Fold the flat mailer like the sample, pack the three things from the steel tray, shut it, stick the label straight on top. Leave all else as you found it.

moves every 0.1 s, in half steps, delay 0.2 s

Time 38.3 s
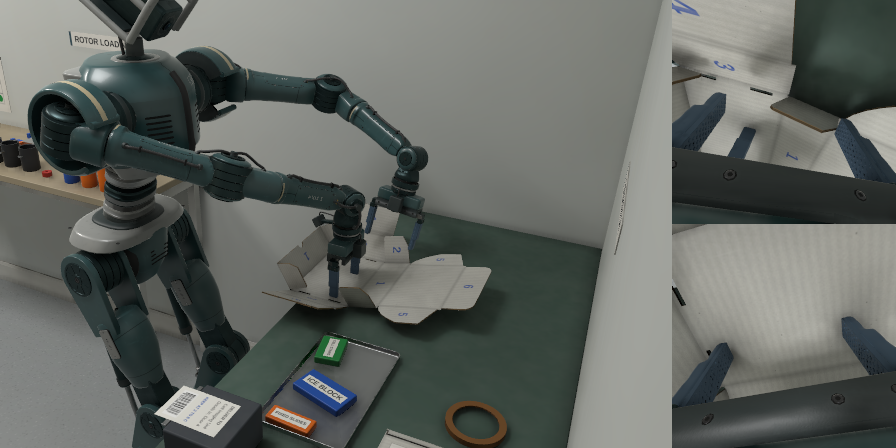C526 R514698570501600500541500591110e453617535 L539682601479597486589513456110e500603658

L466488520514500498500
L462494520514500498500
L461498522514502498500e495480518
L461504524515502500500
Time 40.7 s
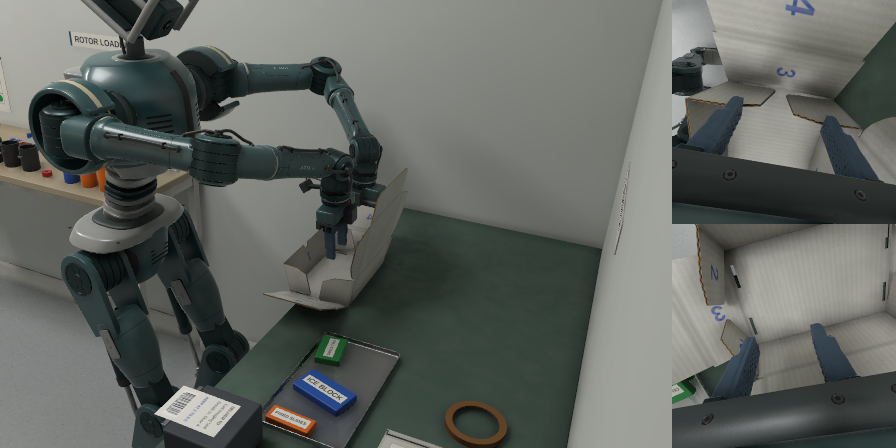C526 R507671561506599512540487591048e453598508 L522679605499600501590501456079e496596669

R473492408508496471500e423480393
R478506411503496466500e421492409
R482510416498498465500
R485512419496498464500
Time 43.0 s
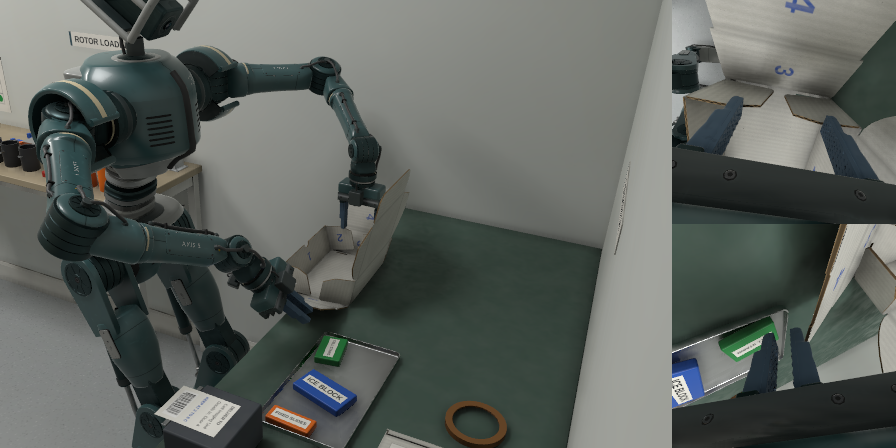C526 R494684513565574518514465593014e406610461 L522679605500600500590500457079e496596669

R525480528498498501520
R526470538
R523466543502498501522
R520466546
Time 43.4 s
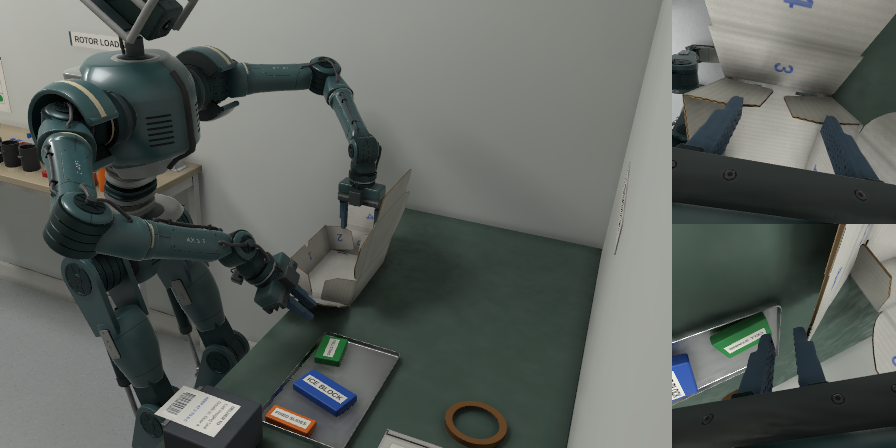C526 R497681516565574517514466593029e410608462 L522679605500600500590500457079e496596669

R520472548501498502516e539488518 L499518504501500504490
R526472545498498501500e542488521 L499518504
R526478545498498501515e540490522 L501520504504502505484
R526484547500500500500e538498524 L501518502
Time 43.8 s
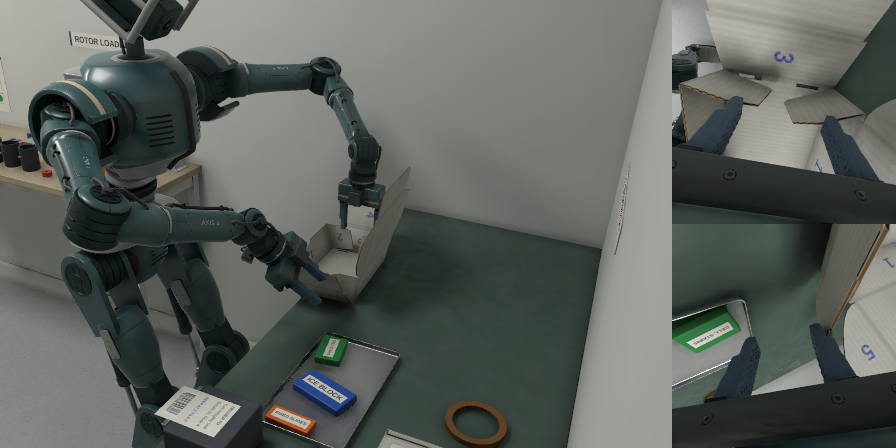C526 R502673525564574519514465593058e418606466 L522680605499600499590500457071e496596669

R524490547500500500508e539502528 L500518500503500503490
R525496549500500500500e538504529 L502520499
R525500549500500500504e539506532 L502518499502502506500
R522510546
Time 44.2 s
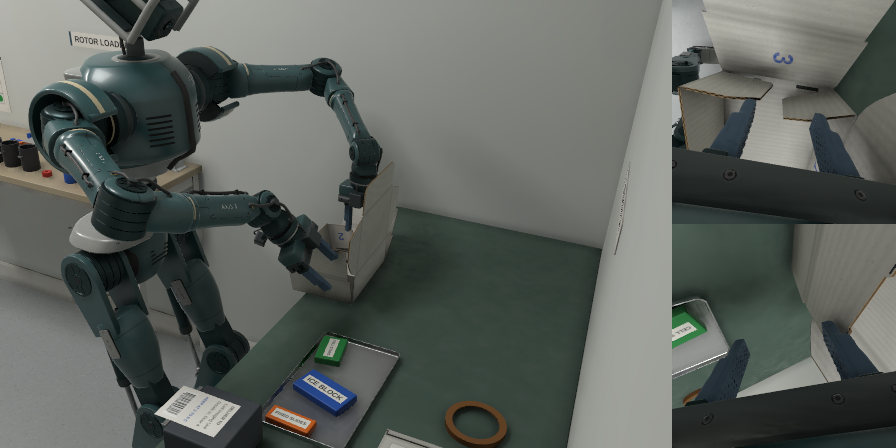C526 R506670534564574518513466593074e424605470 L522680605499600501590501456051e496596668

R521522544
R519534538
R518542532500500500495
R514550525
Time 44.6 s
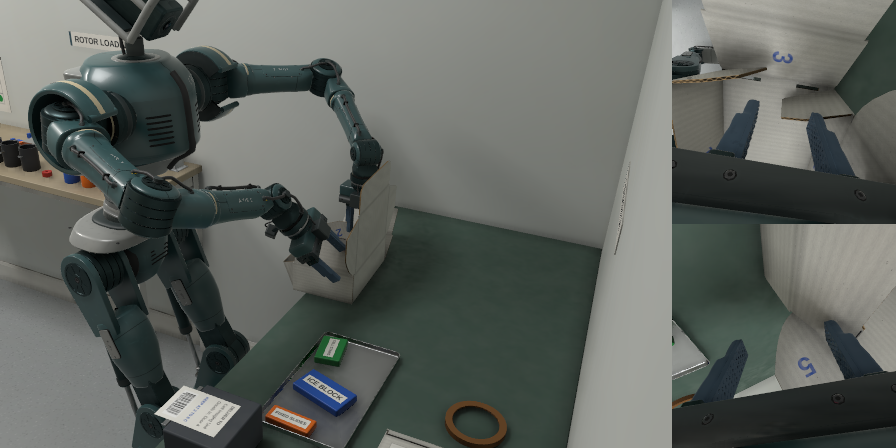C526 R512672546565574519513465593078e433610479 L522680605498600501590502456049e497596668

R507554517499502502485
R502548506491506505500e514520525
R494550493482510509483e519510528
R490560488475516516500e526512538
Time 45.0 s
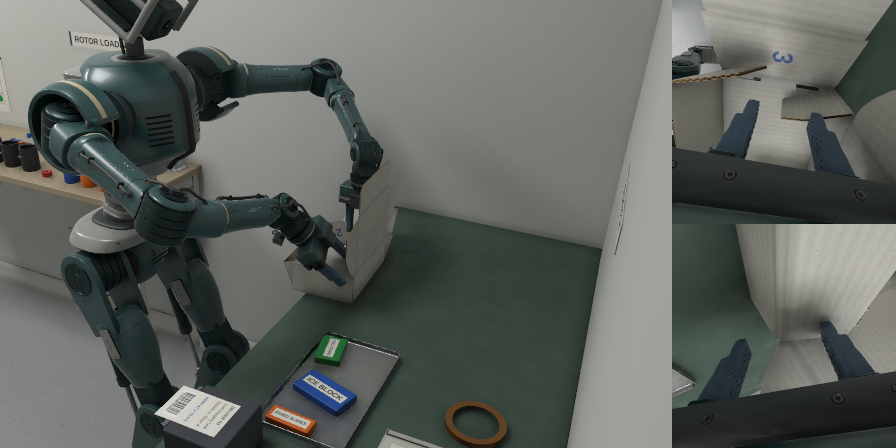C526 R514679552566573519513464592062e436615484 L522680605498600500590502456050e497597668

R486572481470520519483
R485582477465522523500
R481592470460524528486
R508508498502498501500 L508506498501500502500
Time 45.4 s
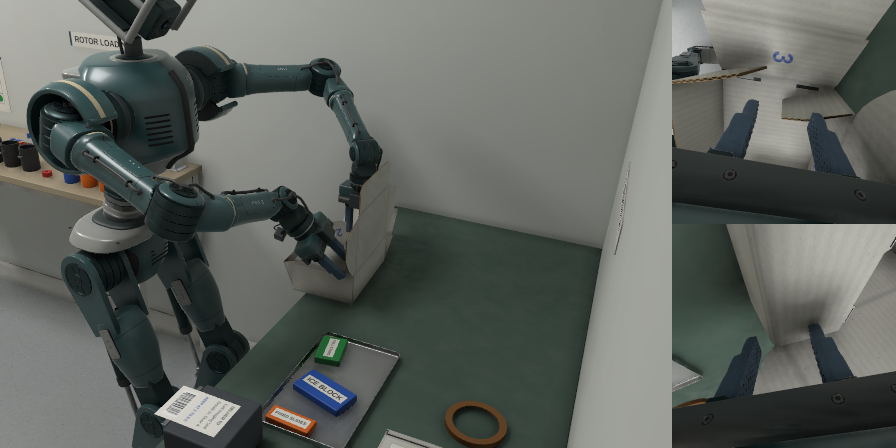C526 R513678554566575505523474594043e441615491 L522681605499600500590501456050e497597668

R508510493512490499506
hold
hold
hold
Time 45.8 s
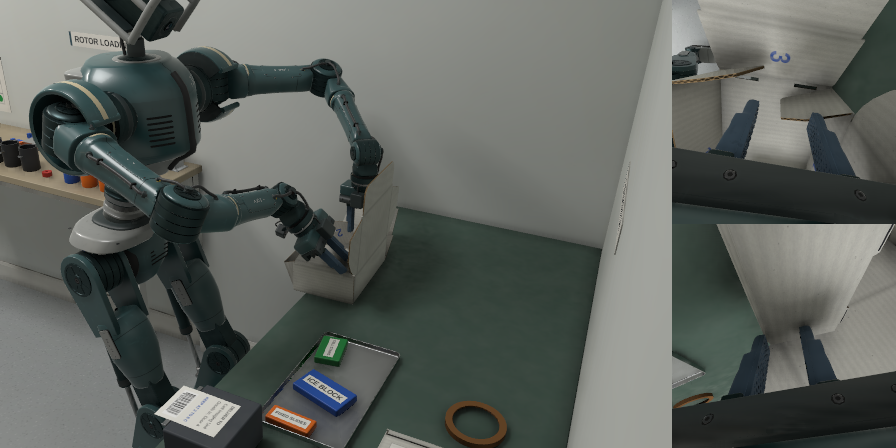C526 R514677554567574506523471593038e440616489 L523680604499600500590501456050e497597668

hold
hold
L498508507506502513507
R500506500 L495506510511502524516
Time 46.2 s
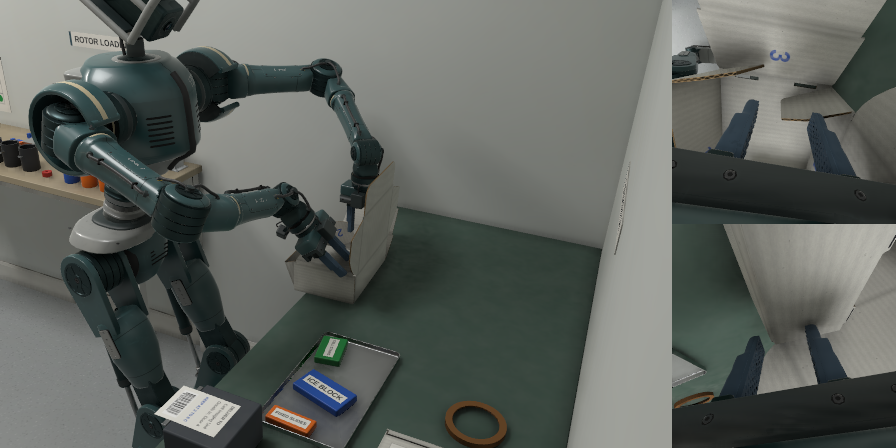C526 R514677554567575504524474593043e440616490 L523680604499600500590501456050e497597668

L495506512511502524500
R501504502 L494508514509504518515
L491510517508504514500
R501502502 L492512517505502509515
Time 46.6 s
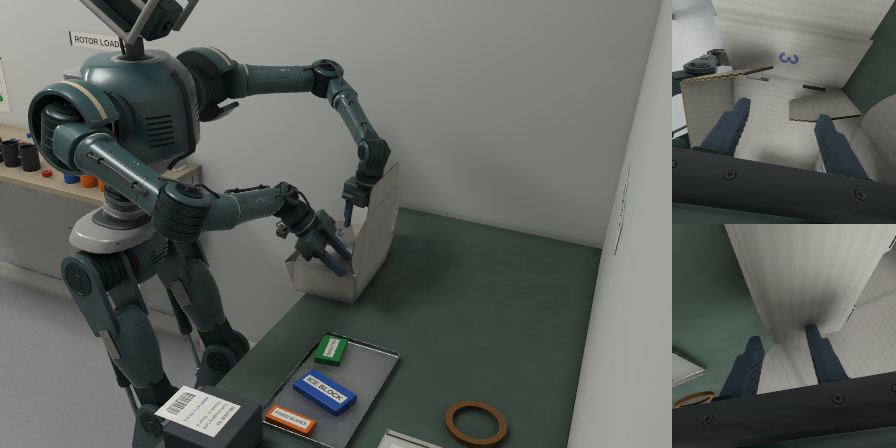C526 R514677554566575504524474594043e440616490 L522679605488599505588513454066e498597665

R502502499 L492514517504502507500
L492516517503502503514
L491516517
L491516517501500502514
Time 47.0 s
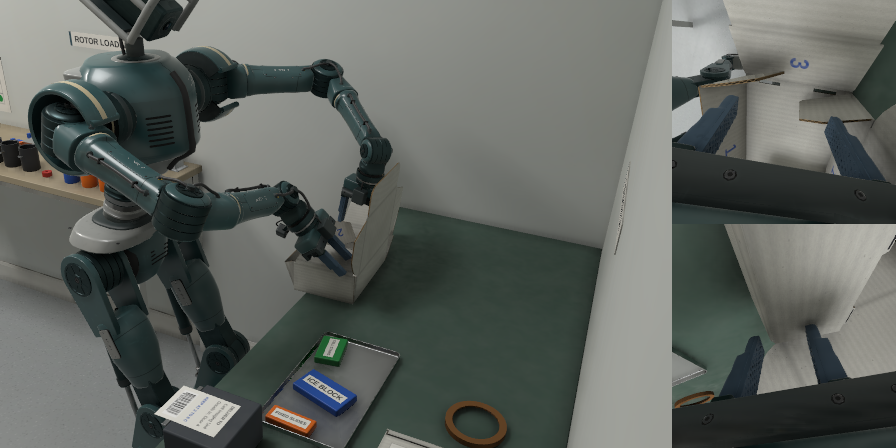C526 R514677554566575504524474594043e441616490 L520678608483598507586518452088e498597666

L491516517500500500500
L492520517501500498500
L495526512498500494496
L500532506495500491500
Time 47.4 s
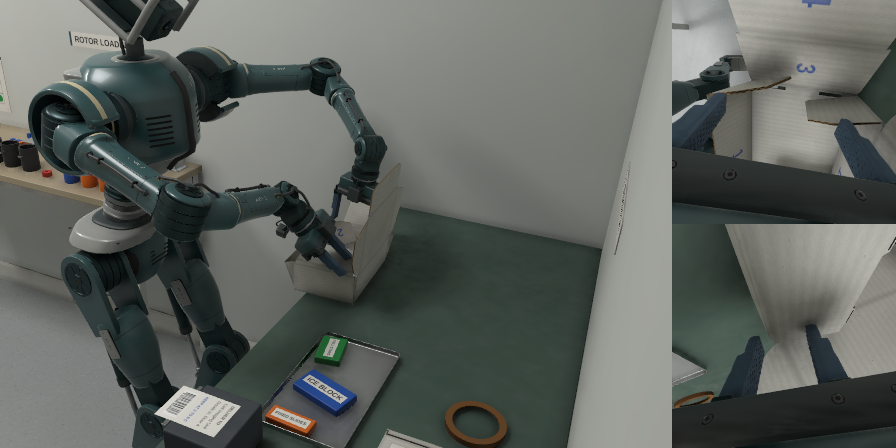C526 R514677554566575504524474594043e440615490 L518678610487599505585514450109e495596671

L499528504498500494500
hold
hold
hold
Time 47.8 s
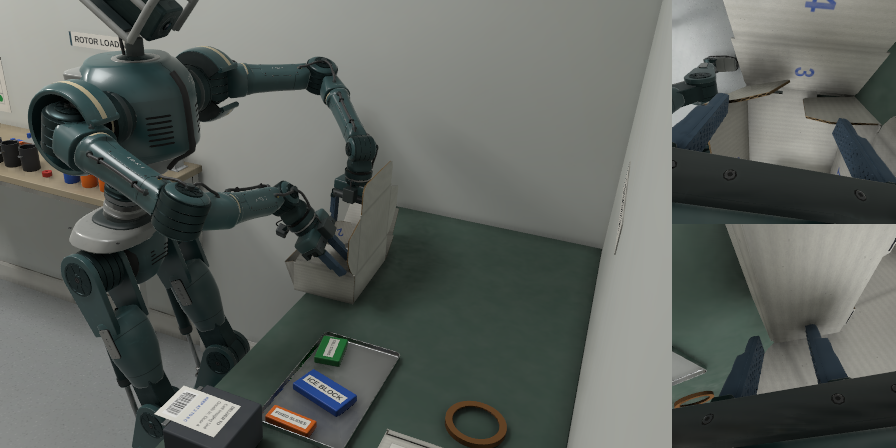C526 R514677554566575504524474594043e440615490 L518680611495600502586505449105e494597674

hold
L503524503501498504493
L505528503502498506486e507502488
L507528502503496503500
L508528500503492503480
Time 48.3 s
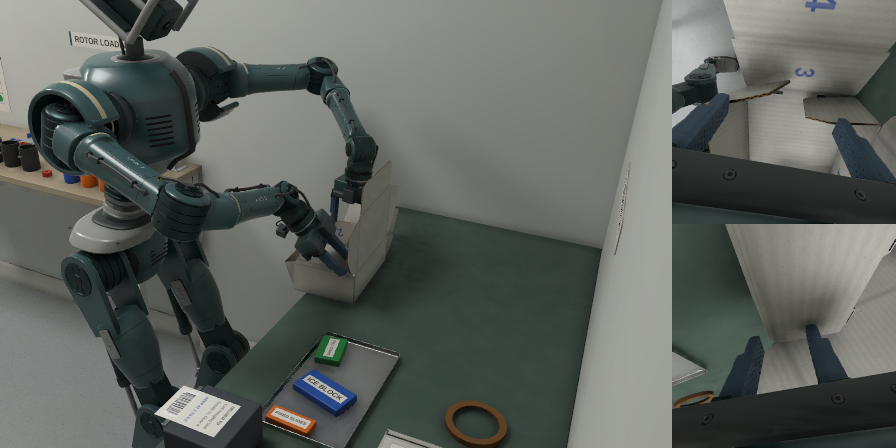C526 R514677554566575504524474594043e440615490 L518680611494600502586506449103e494596673

L508530500503488503500
L509532502503488503476
L505530503501490502500
L503528503499490498490
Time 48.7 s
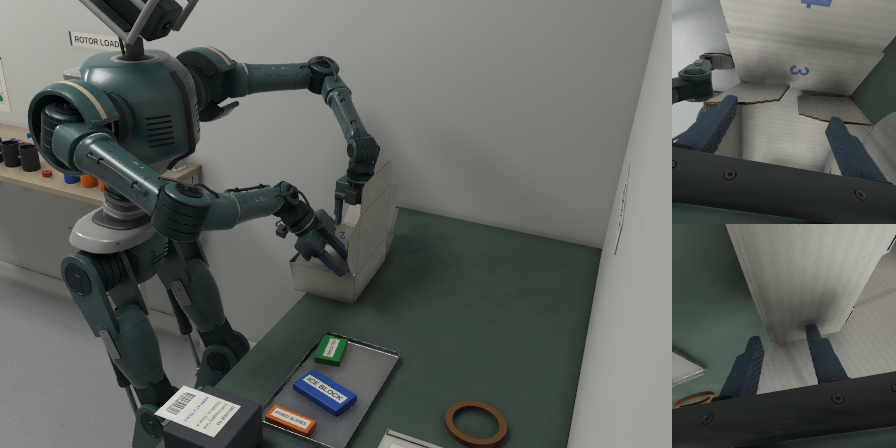C526 R514677554566575504524474594043e440616490 L520680609496600502589505454079e495596672

L501530504499488498500
L499530504500490500500
L499530502500494500500
hold
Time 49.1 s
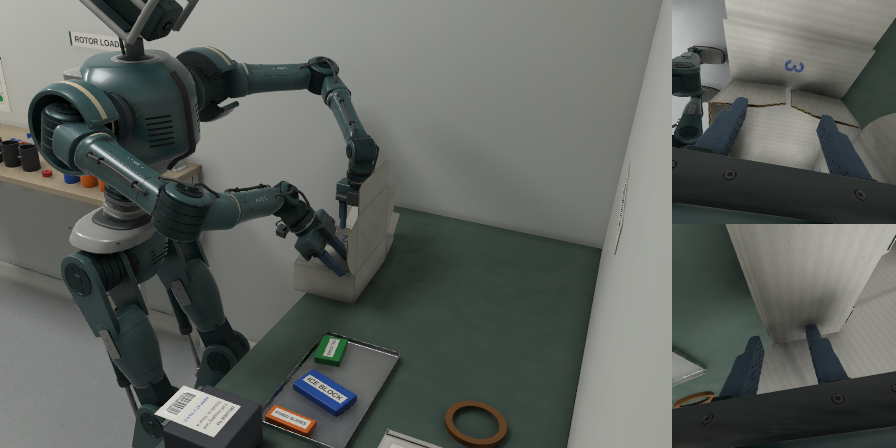C526 R514677554566575504524474594043e440615490 L521681609499600500591501459070e495596672

hold
L497530505501496502503
R502508501499498502510e506490505
R507524502496492509500e509490510
R509540504494486514505
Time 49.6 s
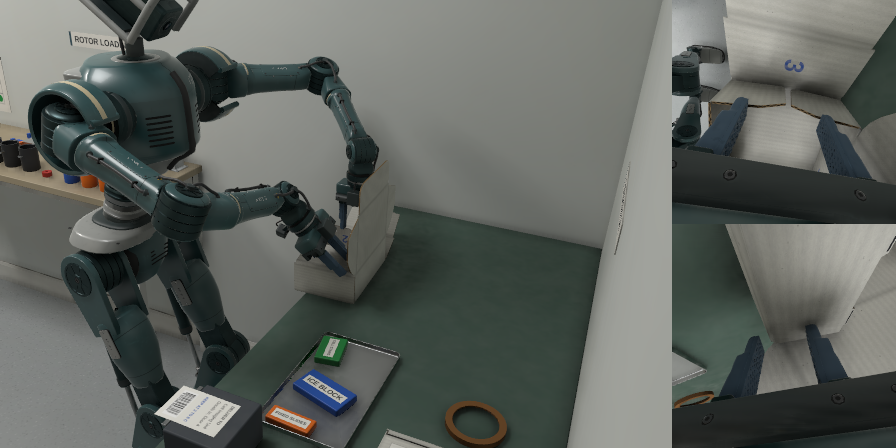C526 R514677554566575504524474594043e440615490 L521681609499600500591501459071e495596672

R506548505491492513500
R500550500488504508488
R496542495481514508500 L495530506
R495532491474518510490
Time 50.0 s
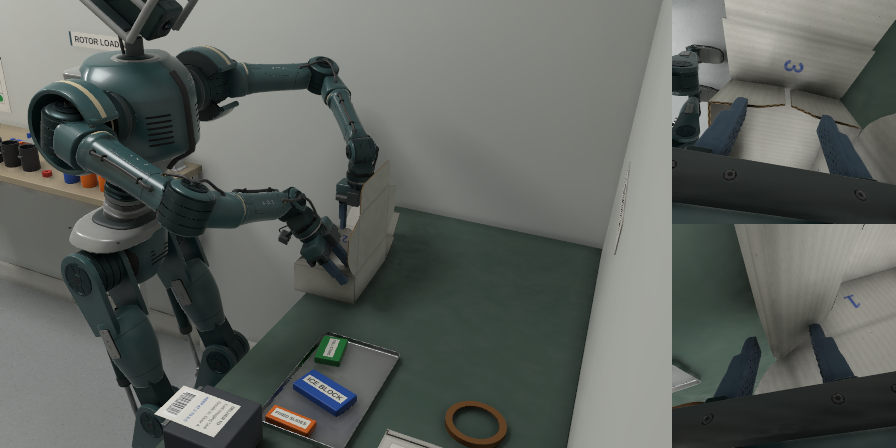C526 R515685554560580503520481596045e443616495 L521681609500600500591500460071e495596672

R496522493472520510500
R496512495472520510495e526498559
R497506497476518509500e522494554
R497504497481512508486
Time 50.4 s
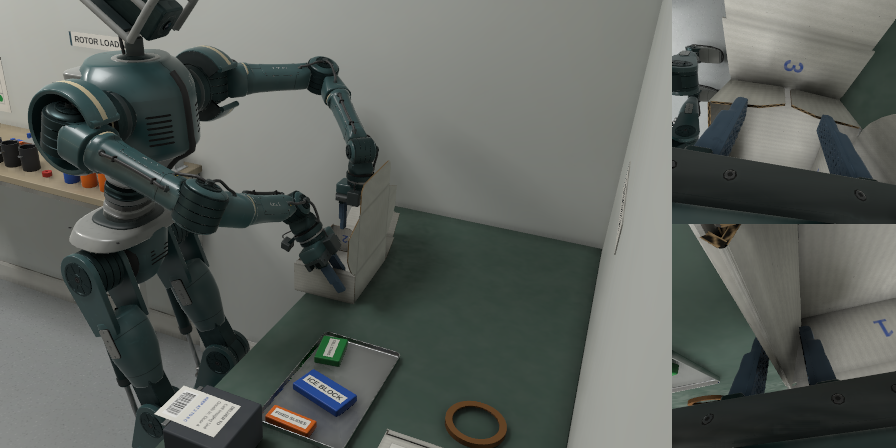C526 R514690553555582484532498595031e447618503 L521681609500600500592500460071e495596672

R499504496497502503500
R502500493512494497490
R505498494512492497490
R506496492506494498492
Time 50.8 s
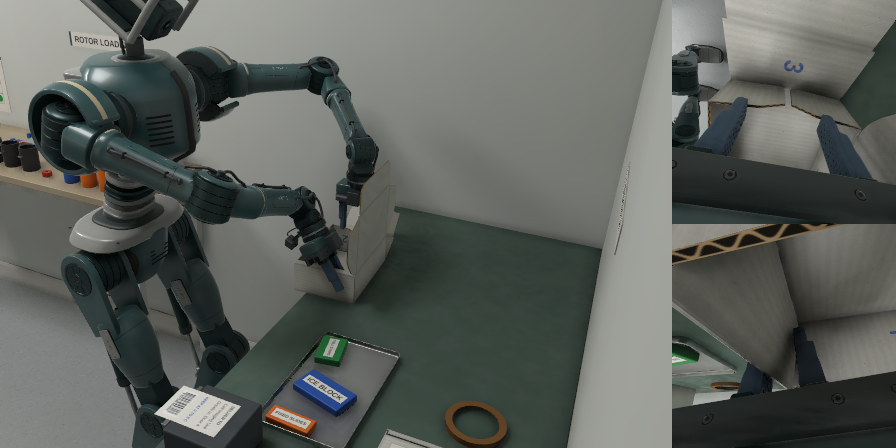C526 R513691553550582472538508592018e449617507 L521681609500600500592500460071e495596672

R506498492502498499493
R506500492498500501493
R504500493498500501494
R505500494498500501494
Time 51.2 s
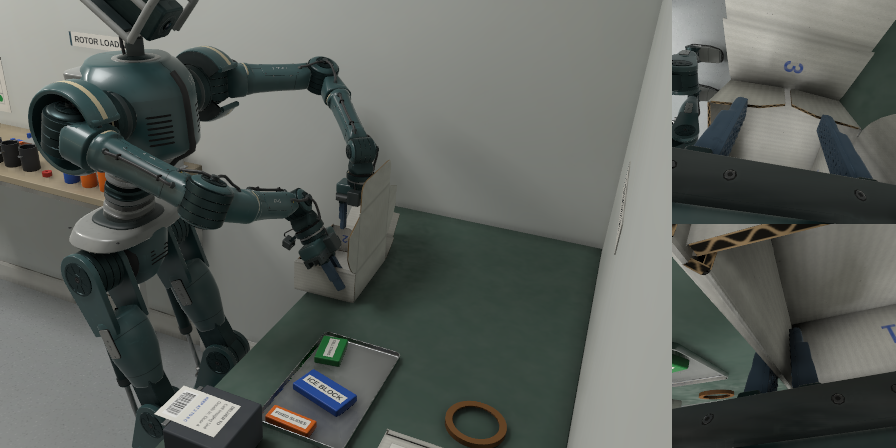C526 R513690553552583479535502594011e448617505 L521681609500600500592500460071e495596672

R505500494498500501495
R505500494498500501495
hold
hold
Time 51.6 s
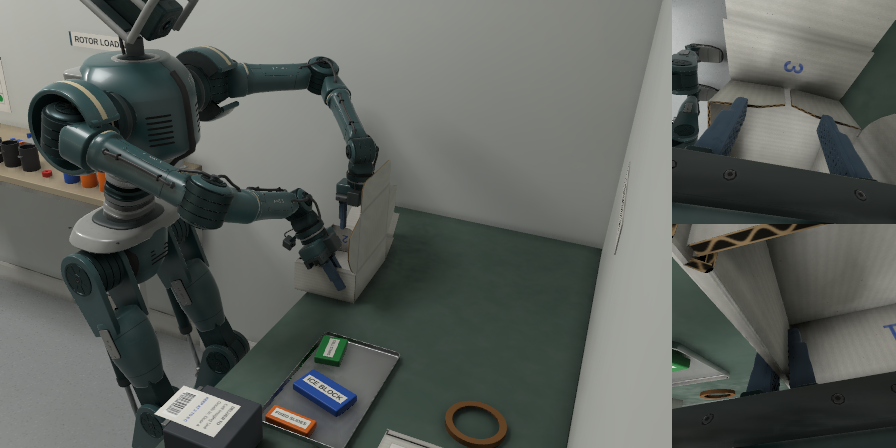C526 R513690553552582479535502594010e448617505 L521681609500600500592500461071e495596672

hold
hold
hold
hold
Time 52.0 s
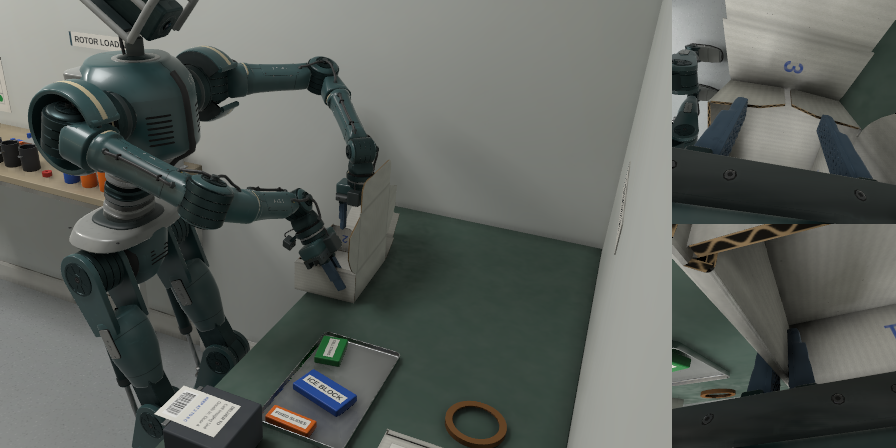C526 R513690553552582478535502594009e448617505 L521681609500600500592500461071e495596672

R503510497500498500504
R503520497
R503526497
R503534497
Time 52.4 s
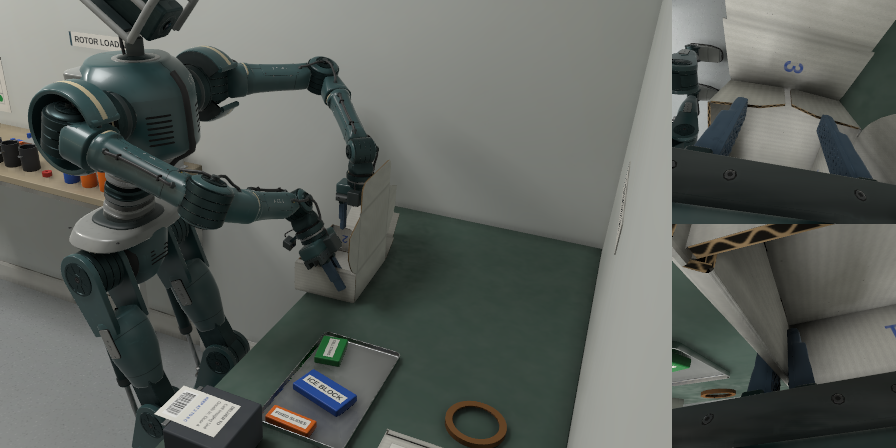C526 R513691552553582479535502594009e447618505 L521681609500600500592500461071e495596672

R503544497
R501548498
R499548498e500514513
R499552498e497516511
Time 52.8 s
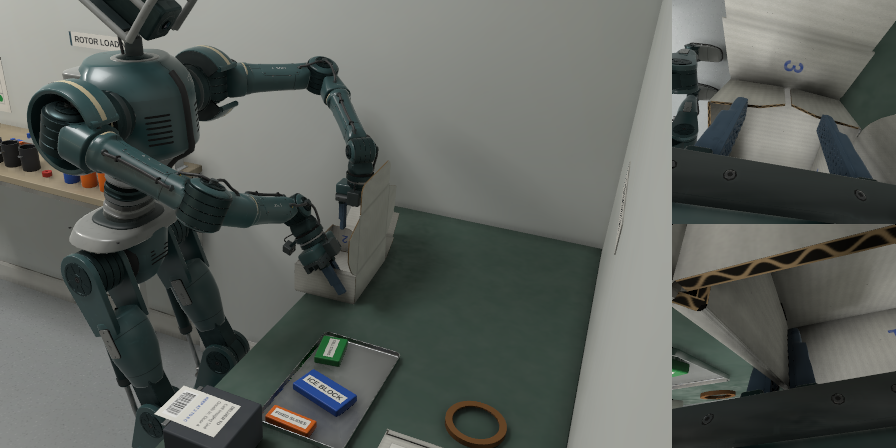C526 R513694552554581478535502594009e447620506 L521681609500600500592500461071e495596672

R499550498
R501548496497498503516
R500548494492502502500
R500544492488504501500
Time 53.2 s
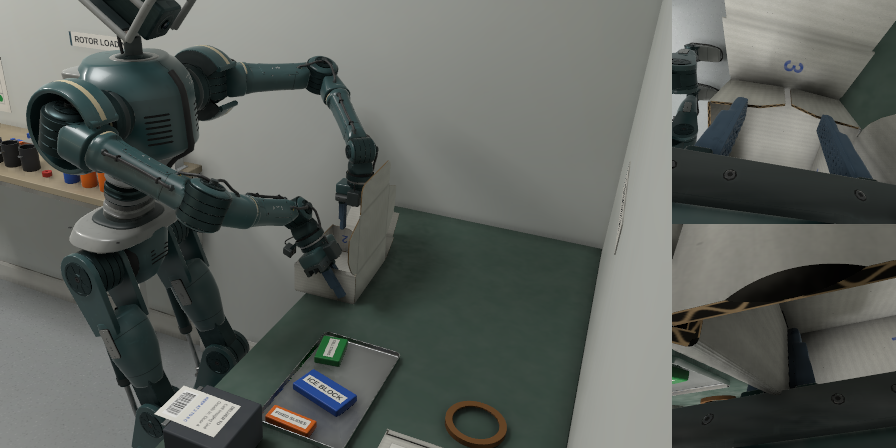C526 R513695552552583479536501593010e447620506 L521681609500600500592500461071e495596672

R501544489485508500500
R503542489485508498500
R504542491486506496500
hold
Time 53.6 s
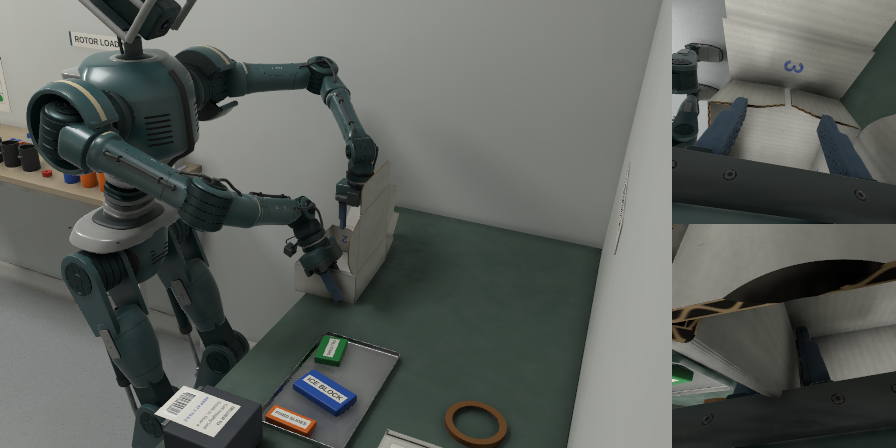C526 R512696551547584474538507592025e448620509 L521681609500600500592500461071e495596672

hold
R508524498497502490500
R508506500501500489500 L498522507501500502497
R509490502503496489500 L500486506501498502500
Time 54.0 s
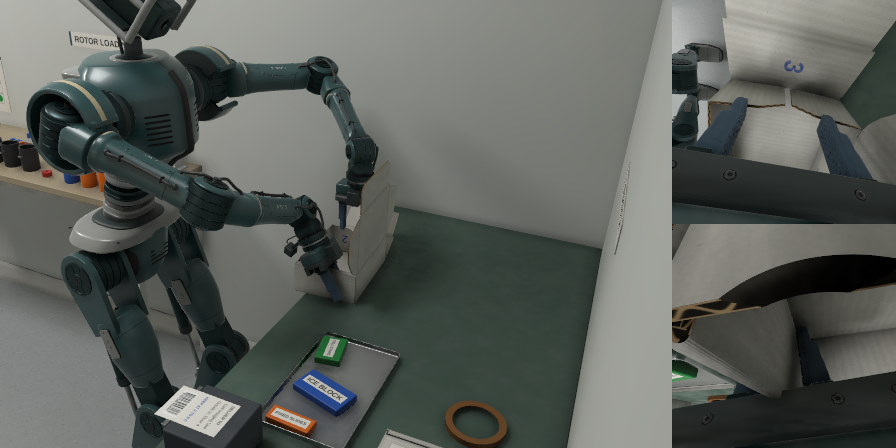C526 R512696551546584473538509592025e448620508 L521681609500600500592500461071e495596672

R509476502503496489497 L502444508499496502497
R507478502502498491500 L511430509492486502497
R501490504501498498497e501488498 L514448521486474502500
R502500501499498498497 L518470526482468503497
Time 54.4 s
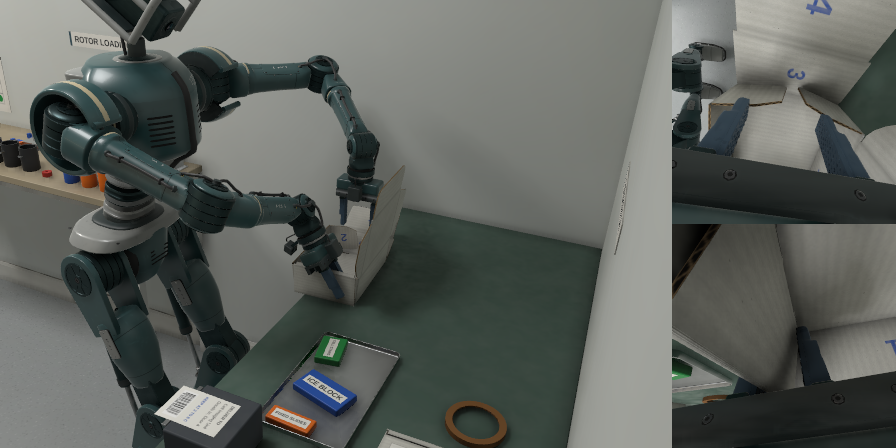C526 R513693552551583477536504593024e447619505 L521675610499600499593501462068e493595675

R502502501500500500497 L521480527482468503500
R500502500500500500497 L518484526483468505497
R498500501500500500497 L518484526483470505500
R498502501500500500497 L518486526484468503497
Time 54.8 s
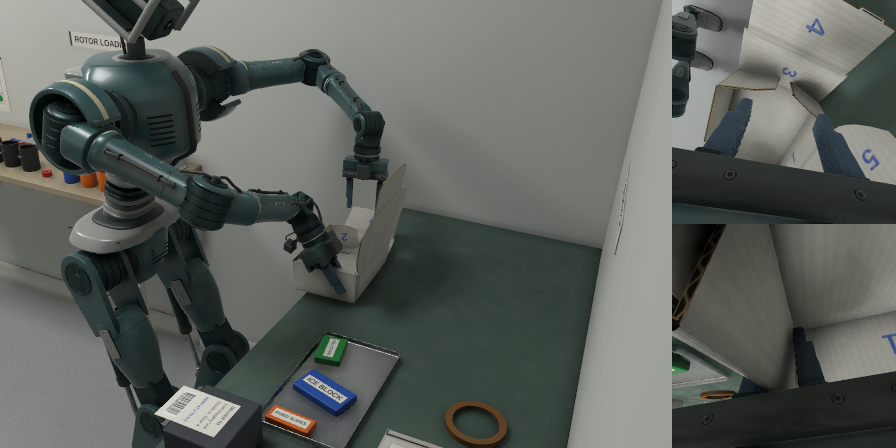C526 R514692552552583478536503593018e448618505 L525666616498599485599500486059e486593685

R500502500500500500497 L519486528484468503500
R500500500500500500497 L518488526482470503497
R500500500500500500497 L520492525482470503500
L521496527482468503497
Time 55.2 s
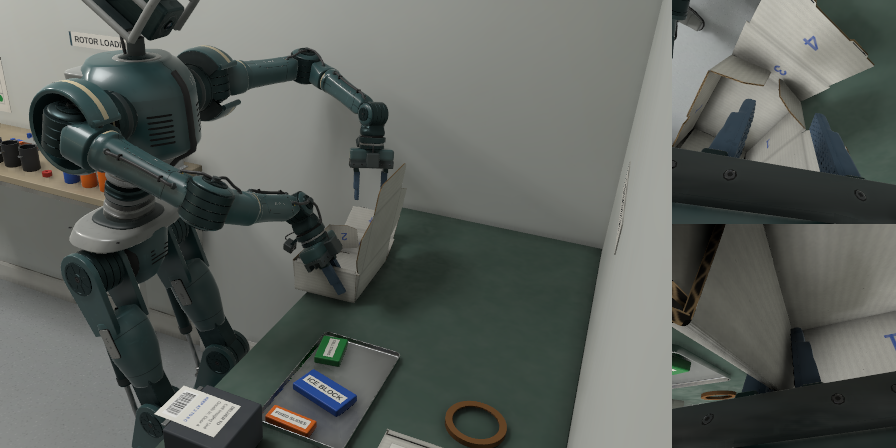C526 R513692552552583478536503593014e448618505 L529662621500596472599503510053e479594692

R500502500500500500497 L521500527484468503500
L521504527485468505497
R500502500500500500497 L522508527483470505500
L522512527482470503497
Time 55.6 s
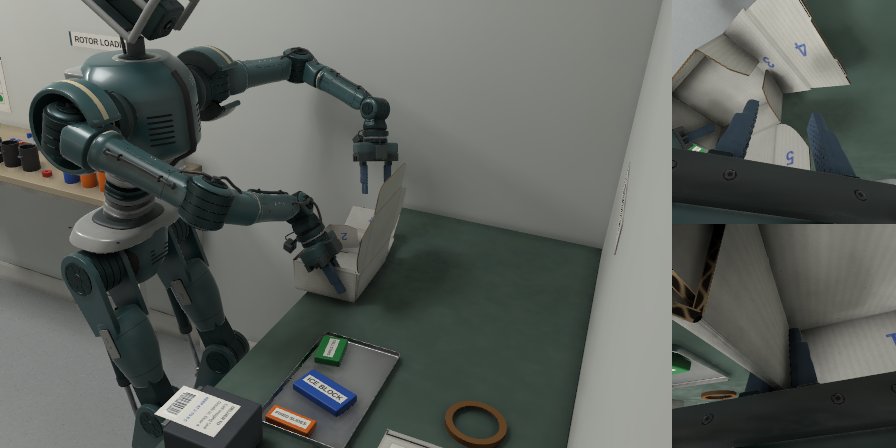C526 R513692552552583478536503593011e447618505 L534661627506592461594508533047e474595697

L522514527484468503500
L522514527484468503497
R500500500500500500497 L522516525482468503500
L522518527482470503497
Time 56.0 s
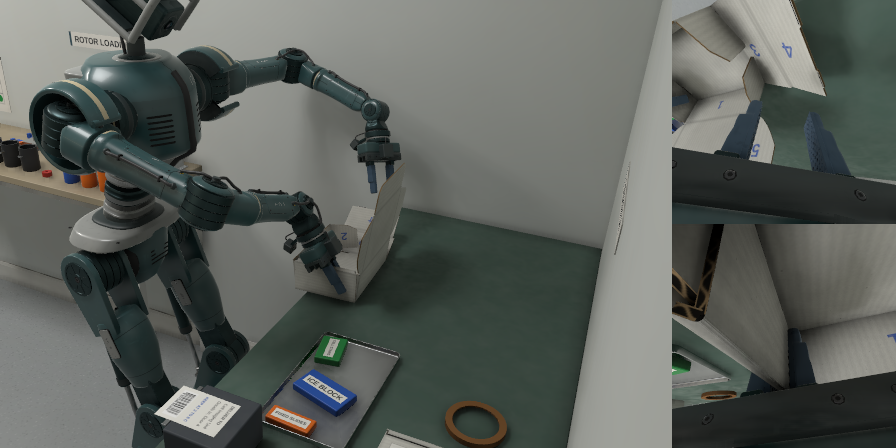C526 R513692552552583478536503593010e447618505 L539664633514586451583517553041e470596700

L522518527484470503500
L523518529484468503497
L522522527484468503500
L516538518486474502497
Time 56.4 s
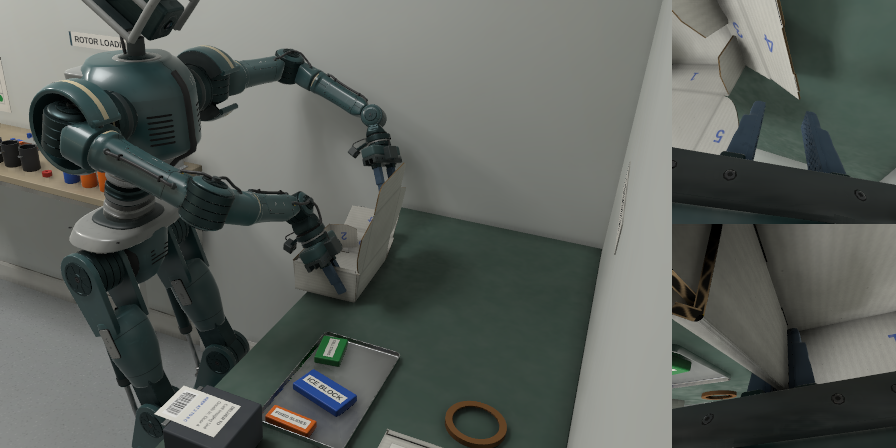C526 R513692552552583477536503593009e448618505 L544667639524580445568527568035e468597701

L509556510490482503500
L501566498496492501497
L497564490e526512482
L498540492500500500497
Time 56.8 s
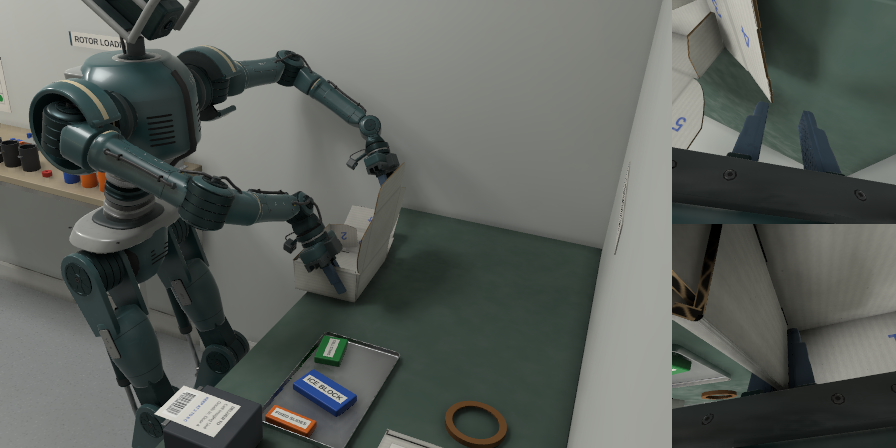C526 R513692552552582477536503593009e448618505 L547677642532575442555535576029e470599700

R501500502502498499500
L497504497500500500497
hold
L497502497500502500497
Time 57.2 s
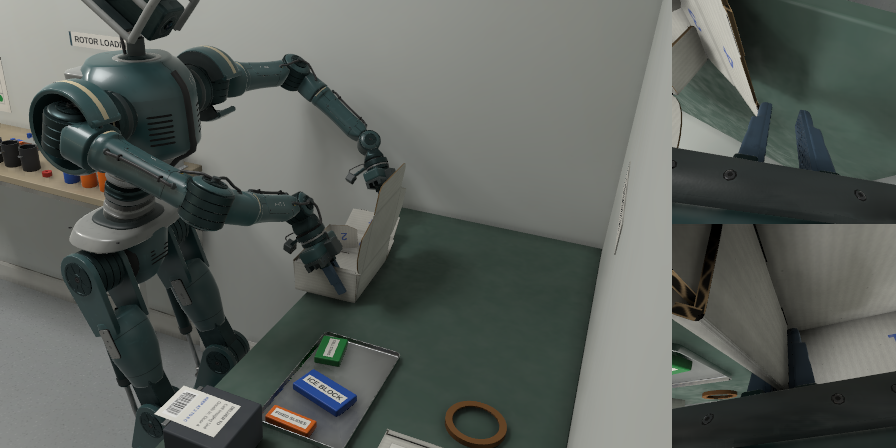C526 R513692551552582477536503593009e447618505 L547684641533575443554535576022e472600698

hold
L499500498500500500497
hold
hold
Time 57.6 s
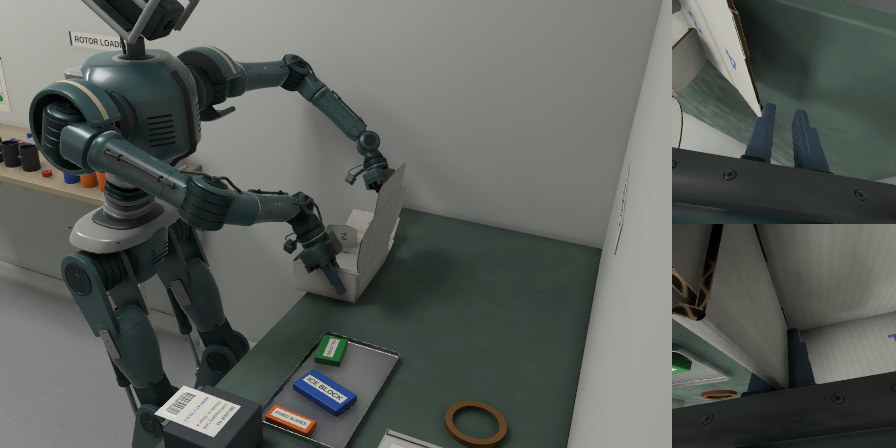C526 R513692551552583477535503593009e448618505 L547684641533575442555535576016e472600698

R501502502504500499500 L491478511502506501500
R501504502 L483458520506512500500
R500504500503500497500 L481458506510520497500
R500504500 L482468482514528498500
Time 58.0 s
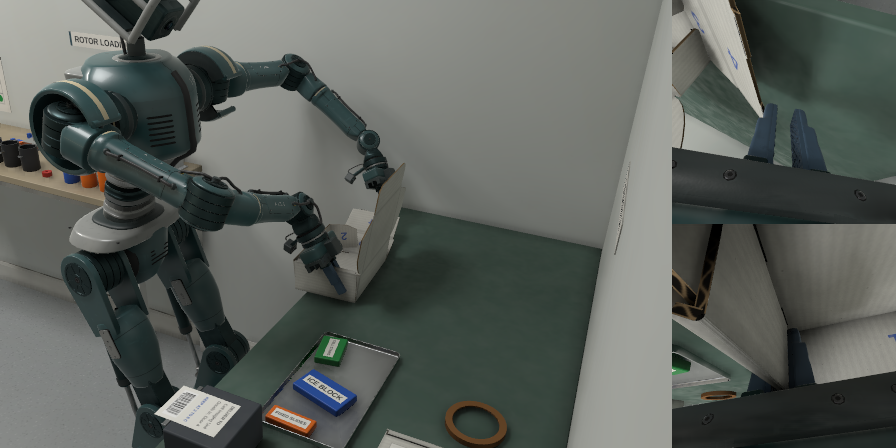C526 R514692552552583478536502593009e447618505 L545681643531576443556534575016e469598700

R499506498503500497500 L483474472518532497500
R499506498 L483476470518532497540
L483474472518532497540
L483474472518534497540
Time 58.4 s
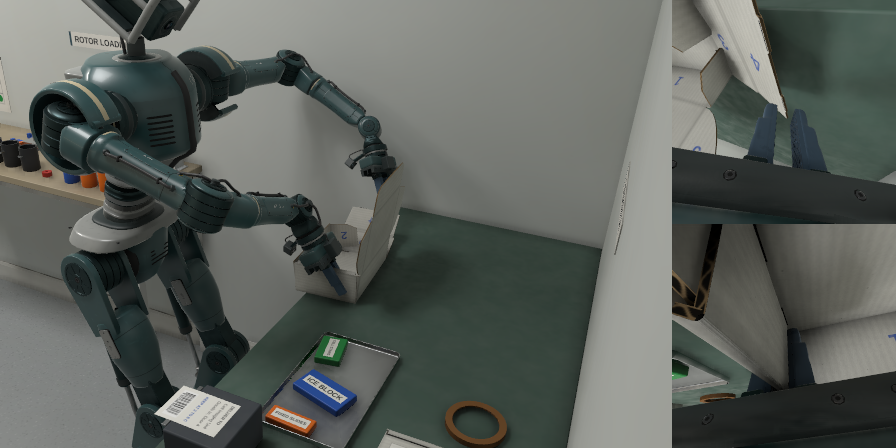C526 R514693552553582479536500593009e447619504 L542674640523581445570525567016e469597701

L483474472518534497540
L485474471518532497540
L485476471518532497540
L483478472518534497540
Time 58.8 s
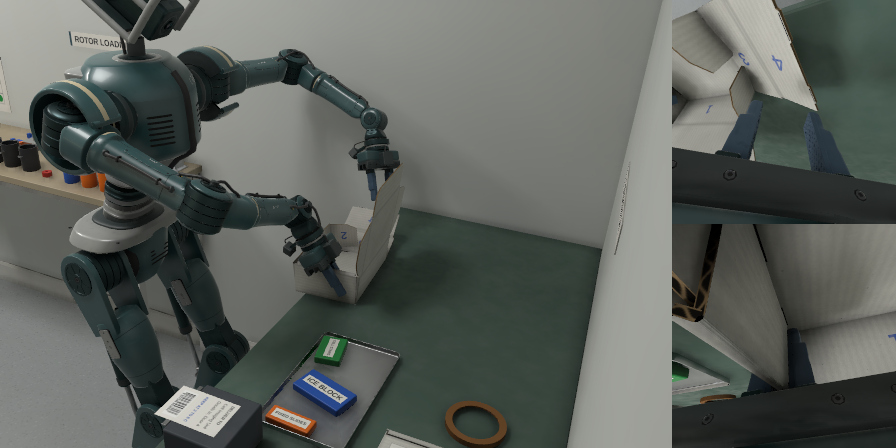C526 R513693552553582480536500593009e447619504 L537668633511588454587514547052e473596698

L481482472518532497500
L481488472518532497500e527488479
L481494472518532497500
L483498470518534497500
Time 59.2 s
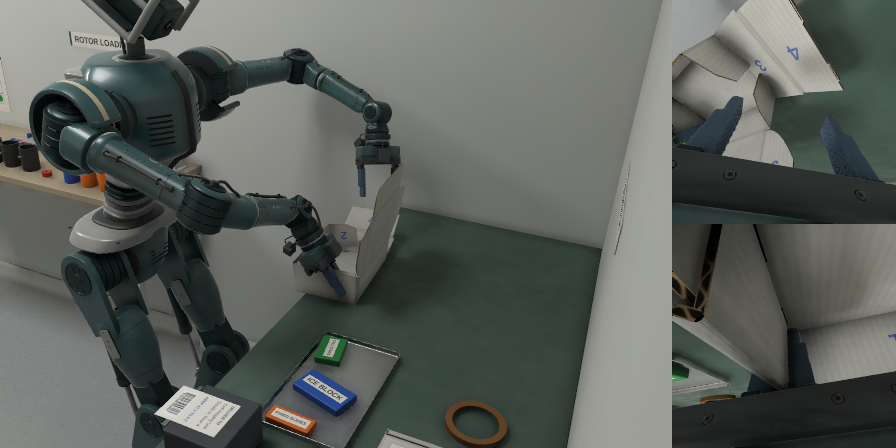C526 R513693552553582480536500593009e447619504 L534664627504594465597506526088e478594694

L481506470518534497500
L481510470518532497500
R502500499501500498500 L479514471518532497500
L479516471518532497500
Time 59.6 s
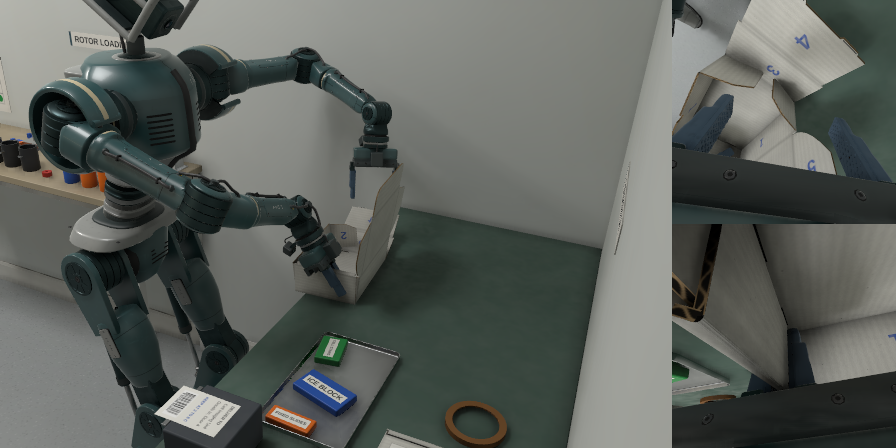C526 R513694552553582480535500594009e447619504 L529664621499598478600501500097e484593688

Re499502496 L479518471518532497500e530492460
L479518471518532497500
L485516477513524496500
L490516486510516497500
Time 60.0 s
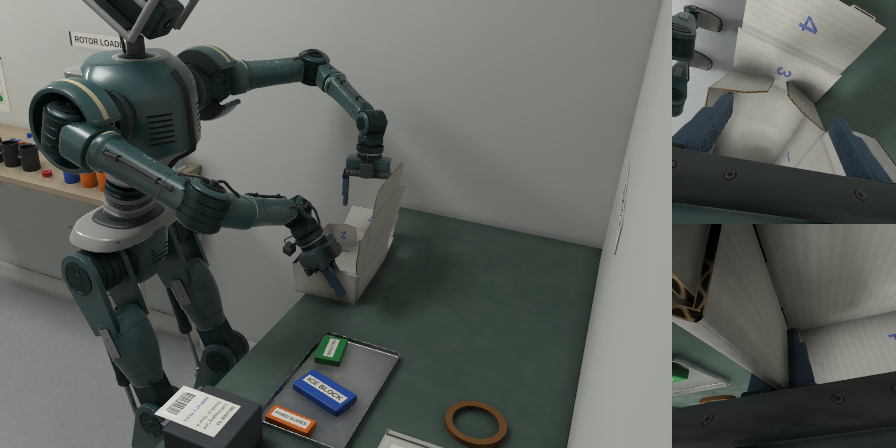C526 R513694552553582480535499594009e447619504 L525668614498600493597500476097e490592679

L493516492506510500500
L496514495502506499500
L499514498500502500500
L500512500
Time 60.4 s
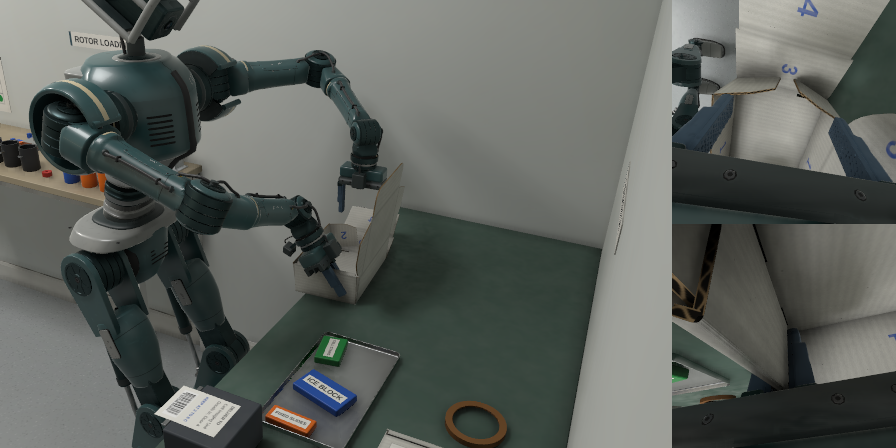C526 R514693552554582480535499593009e447619504 L523671611499600499594501465097e493593676

L500512500
R500502500 L500512500
L500512500
L500510500
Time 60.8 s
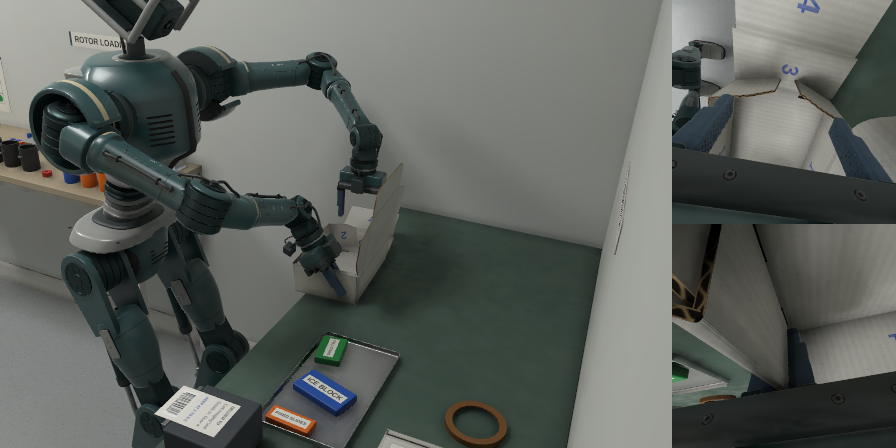C526 R514693552554582480535499594009e447619504 L522674611499600500593501464097e493594675

L500510500
L500510500
L500506500
hold
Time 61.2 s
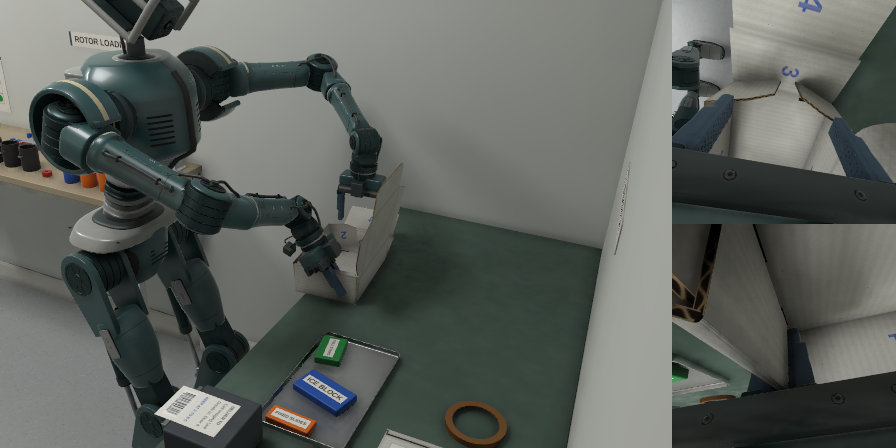C526 R514693552554582480535499594009e447619504 L522676611499600499593501464097e493595675

hold
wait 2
L498498499
L496496499
hold
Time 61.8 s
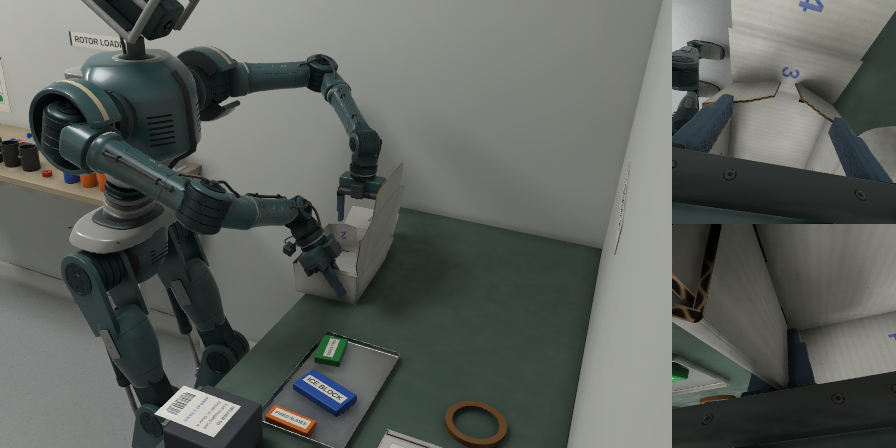C526 R514693552554582480535499594009e447619504 L522677611499600499593501464097e493595675

hold
L499510498502498499500
L501520498
L502524499501496498500
